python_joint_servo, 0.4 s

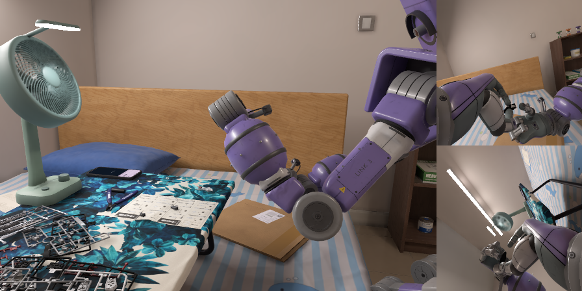R joints 90 -12 -95 50 45 53 159, 474 308 329, -25 47 85, 58 78 -26, 23, tips 15 20 125, 15 73 126, 6 44 74, -10 40 66. L joints 50 37 36 111 94 -94 -16, 471 315 349, 14 -56 -82, -78 44 -44, 4, tips 16 -30 106, 19 -54 108, 6 -44 66, -10 -42 59. Torso joints 190. Camera -267 903 563, 82 -51 -24, -53 -85 1
right.servo_j([1.572, -0.212, -1.654, 0.876, 0.790, 0.921, 2.767])
right.gripper.move(0.023)
right.move_thumb(0.015, 0.020, 0.125)
right.move_index(0.015, 0.073, 0.126)
right.move_middle(0.006, 0.044, 0.074)
right.move_ring(-0.010, 0.040, 0.066)
left.servo_j([0.864, 0.646, 0.632, 1.937, 1.649, -1.640, -0.279])
left.gripper.move(0.004)
left.move_thumb(0.016, -0.030, 0.106)
left.move_index(0.019, -0.054, 0.108)
left.move_middle(0.006, -0.044, 0.066)
left.move_ring(-0.010, -0.042, 0.059)
torso.move(0.190)

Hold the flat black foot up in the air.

right.servo_j([1.528, -0.196, -1.587, 0.984, 0.837, 0.828, 2.658])
left.gripper.move(0.001)
left.move_thumb(0.016, -0.031, 0.105)
left.move_index(0.019, -0.051, 0.106)
left.move_ring(-0.010, -0.041, 0.060)
